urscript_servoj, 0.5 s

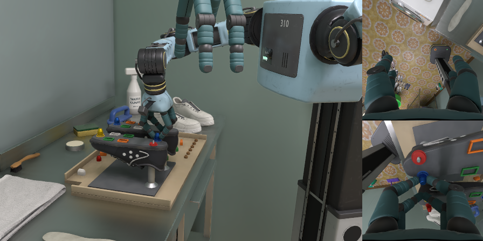R joints 72 38 -86 109 79 -102 108, 388 -151 1075, -15 -22 -96, 81 -59 0, 10, tips 17 -12 129, 19 14 130, -19 5 127, -19 -4 127. L joints -10 128 20 93 -52 93 -75, 430 389 1361, 0 0 -100, 0 -100 0, 112, tips 19 66 131, 19 -66 131, -19 -66 131, -19 66 131. Torso joints 889. Base. Camera 574 853 1413, -23 -93 -28, -97 23 3
servoj([1.2619, 0.6653, -1.5042, 1.9083, 1.3730, -1.7876, 1.8772]) # right
rq_move(233) # right
set_thumb([0.017, -0.012, 0.129]) # right
set_index([0.019, 0.014, 0.130]) # right
set_middle([-0.019, 0.005, 0.127]) # right
set_ring([-0.019, -0.004, 0.127]) # right
servoj([-0.1810, 2.2391, 0.3523, 1.6291, -0.9079, 1.6309, -1.3069]) # left
rq_move(0) # left
set_thumb([0.019, 0.066, 0.131]) # left
set_index([0.019, -0.066, 0.131]) # left
set_middle([-0.019, -0.066, 0.131]) # left
set_ring([-0.019, 0.066, 0.131]) # left
set_torso([0.889])
set_base([0.000, 0.000, 0.0000])

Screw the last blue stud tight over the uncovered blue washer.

servoj([1.2487, 0.6719, -1.4847, 1.9032, 1.3923, -1.7857, 1.9712]) # right
rq_move(255) # right
set_thumb([0.019, 0.017, 0.112]) # right
set_index([0.017, -0.029, 0.096]) # right
set_middle([-0.019, -0.028, 0.099]) # right
set_ring([-0.019, 0.029, 0.098]) # right
servoj([-0.1761, 2.2374, 0.3512, 1.6338, -0.9085, 1.6317, -1.3043]) # left
set_base([0.000, 0.000, -0.0001])
